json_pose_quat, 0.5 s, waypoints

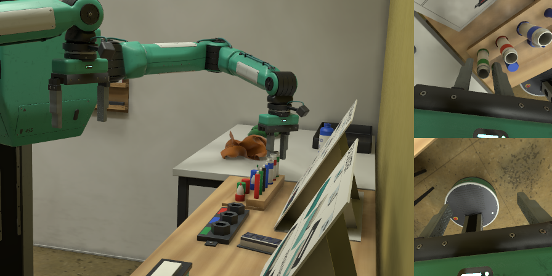R 459 -201 256, 0 0 -100, 0 -100 0, 110. L 545 475 88, 0 -1 -100, -44 -90 1, 33. Base. Camera 1360 -1026 453, -57 80 -19, 81 58 4
{"right": {"position": [0.459, -0.201, 0.256], "rotation": [0.000, 1.000, 0.000, -0.001], "gripper": 0.110}, "left": {"position": [0.545, 0.475, 0.088], "rotation": [0.003, 0.975, -0.224, 0.001], "gripper": 0.033}, "base": [0.000, 0.000, 0.000]}

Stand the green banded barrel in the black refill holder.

{"right": {"position": [0.458, -0.201, 0.255]}, "left": {"position": [0.545, 0.475, 0.084], "rotation": [0.006, 0.975, -0.224, -0.001], "gripper": 0.015}, "base": [0.001, -0.001, 0.000]}
